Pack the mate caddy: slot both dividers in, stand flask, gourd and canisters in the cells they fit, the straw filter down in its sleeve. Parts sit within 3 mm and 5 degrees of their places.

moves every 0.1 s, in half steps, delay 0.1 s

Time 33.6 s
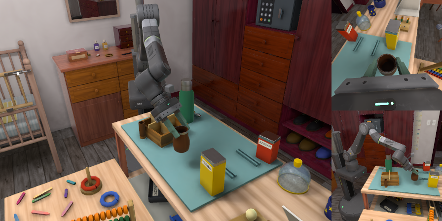C528 R509629456555570456438500422052e477540563

R473472601501482503500
R474476603502480501500
R472480603500480500500
R472484603500480500500
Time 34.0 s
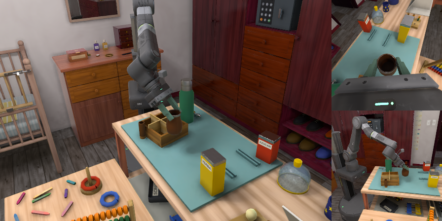C528 R504624477560571464449499414052e472529576

R471488604500482500500
R471490604502480501500
R473494605503480499500
R473498605501480498500
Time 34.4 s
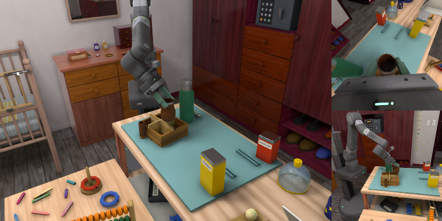C528 R498622499565571473461500408052e467522589

R473502599500482500500
R475506589500484500500
R480512567500488500500
R487516548500490500500
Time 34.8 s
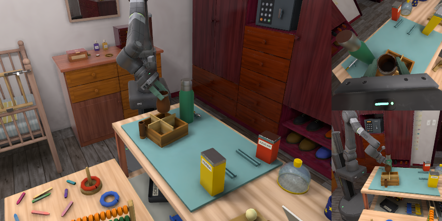C528 R493623518568570479472500404052e465518598

R494512528
R498506512
R499502504502500501500
hold
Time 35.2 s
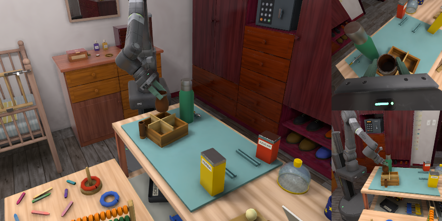C528 R492625521568571482474500403052e464518598

R500500500
hold
hold
R501500503
R501504503
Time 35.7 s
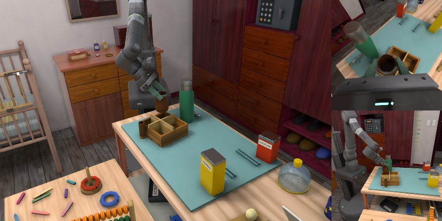C528 R492626521568571482474500403052e464518598

R501512503
R499520502
R499524502
R499528502
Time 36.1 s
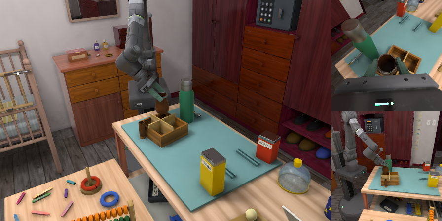C528 R492629521568571482474500403052e464519595

R499536502
R499542502
R502548501
R501550503
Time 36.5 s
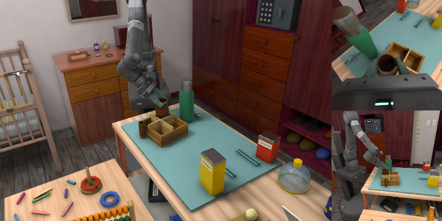C528 R492637521568571482474500403052e464523588

R499542502
R499530502
R499516502
R499508502
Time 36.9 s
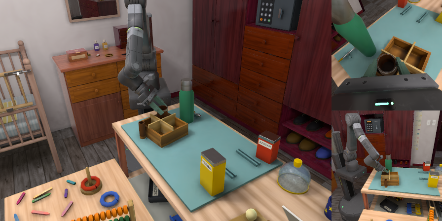C528 R492646521568571482474500403052e463526582

hold
R499502502500500500500
hold
hold
R501502503500500500522
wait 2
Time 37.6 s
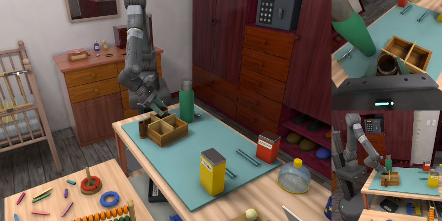C528 R492646521569570482474500403052e463526582

hold
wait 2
R500498500
hold
hold
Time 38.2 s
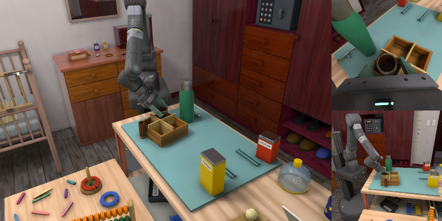C528 R493646521569570482474501403074e463526582

hold
R497496503
R494490504
R487476506
R478464507
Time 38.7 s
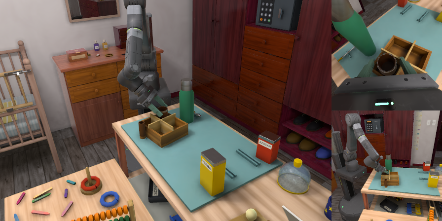C528 R491644521569570482474501403074e463525584

R473452505498502499500
R471444498497504501500
R483442475497508503500
R502446446498514506500
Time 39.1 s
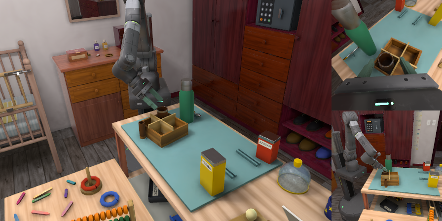C528 R486633520567571478471499404074e462521592

R523456417499520508500
R539464397500522511500
R549472386502524511500
R555480382501526509500
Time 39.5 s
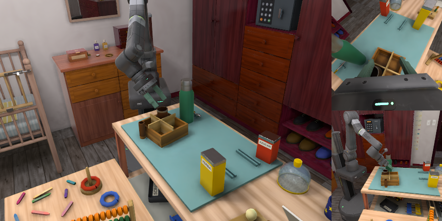C528 R493625499558576470457497410074e467522589

R558486378500528506500
R560488379499528504500
R562492380497530501500
R564494380494532498500
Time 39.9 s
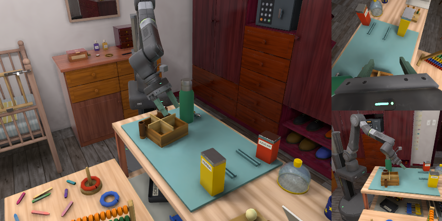C528 R505623472548578459439496421074e476529577

R566498381493532495500
R564500380492532493500
R564502380491532490500
R564504385489530488500
